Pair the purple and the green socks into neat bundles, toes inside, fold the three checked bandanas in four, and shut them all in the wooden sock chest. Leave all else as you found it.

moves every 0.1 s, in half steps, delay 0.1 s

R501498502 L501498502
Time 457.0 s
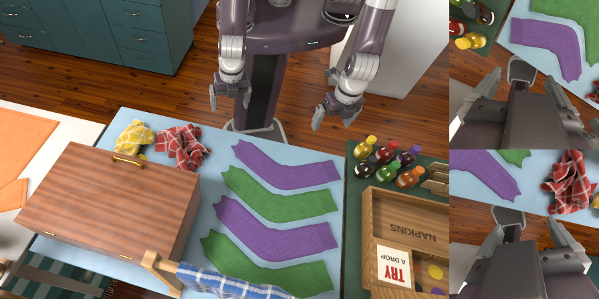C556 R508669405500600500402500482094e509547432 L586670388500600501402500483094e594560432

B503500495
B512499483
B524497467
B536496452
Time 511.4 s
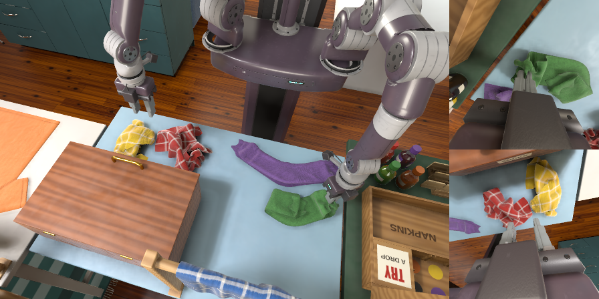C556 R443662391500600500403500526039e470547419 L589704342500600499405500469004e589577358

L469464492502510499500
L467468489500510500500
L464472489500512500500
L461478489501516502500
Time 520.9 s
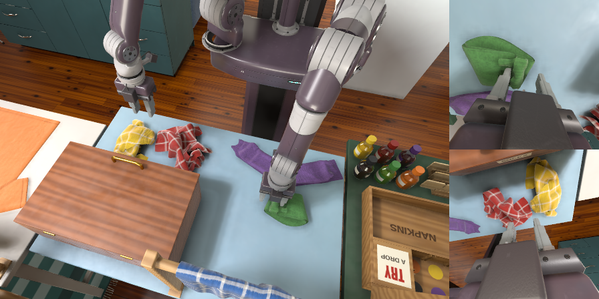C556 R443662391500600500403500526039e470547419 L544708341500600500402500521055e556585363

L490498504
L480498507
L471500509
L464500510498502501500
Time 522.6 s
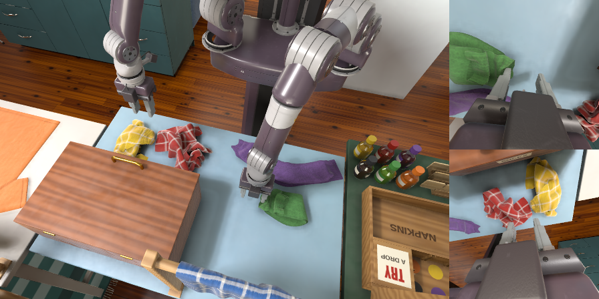C556 R443663391500600500403500526039e470547419 L529709344500600500403500525055e547588368

L510466499
L519462497
L540468489
L568484481
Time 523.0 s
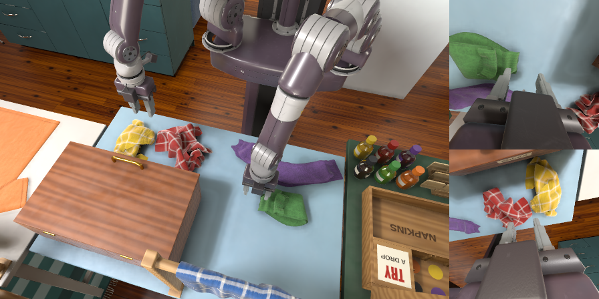C556 R443663391500600500403500526039e470547419 L531702343500600500403500525055e549582369

L590494475
L597496474
L578506480
L550524488
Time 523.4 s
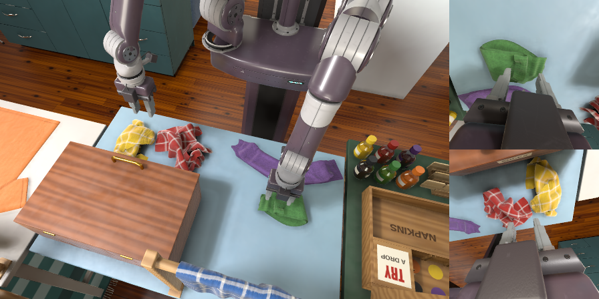C556 R443662391500600500403500526039e470547419 L551701338500600500403500525055e562579363

L527532492
L513532497
L501522502
L494510505
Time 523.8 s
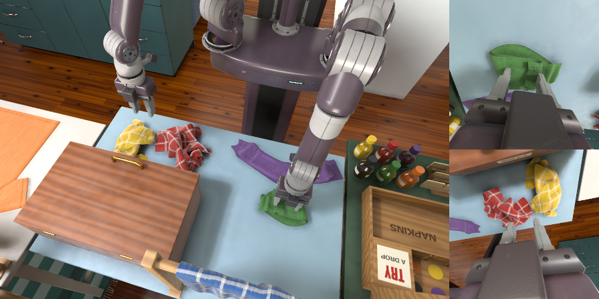C556 R443663391500600500403500526039e470547419 L554708337500600500403500525055e564584360

L484502509
L474500510
L464500510
L460498511
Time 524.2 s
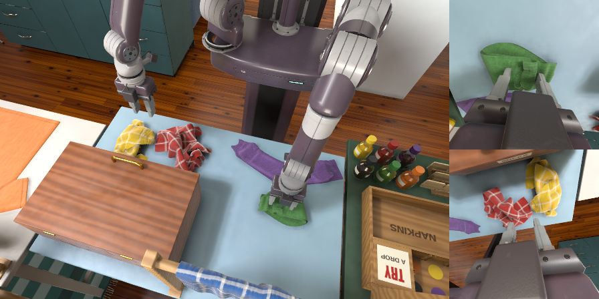C556 R443662391500600500403500526039e470547419 L549708339500600500403500525055e560585361

L461498513
L461498513
L461498513
L461498513
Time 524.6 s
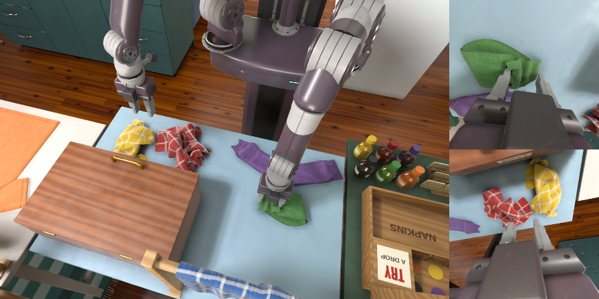C556 R443662391500600500403500526039e470547419 L540708341501600500403501525055e554586364

L461500513
L461500513
L462500512
L465500512
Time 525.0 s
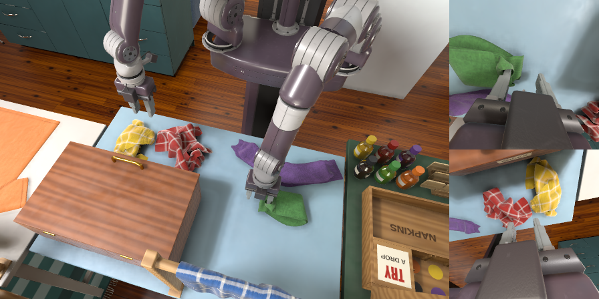C556 R443663391500600500403500526039e470547419 L531708343501600500403501525055e549587367

L474500510
L481500506
L491500502
hold
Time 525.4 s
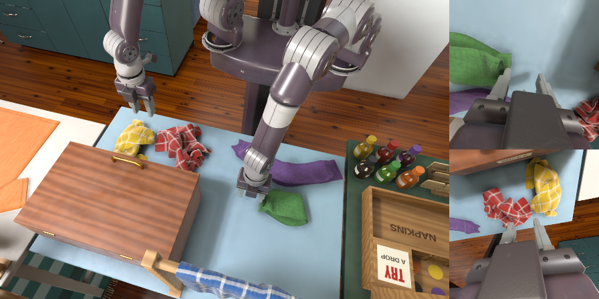C556 R443663391500600500403500526039e470547419 L527709344501600500403501525055e546588369

L501498502
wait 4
L504498502
hold
L503498500
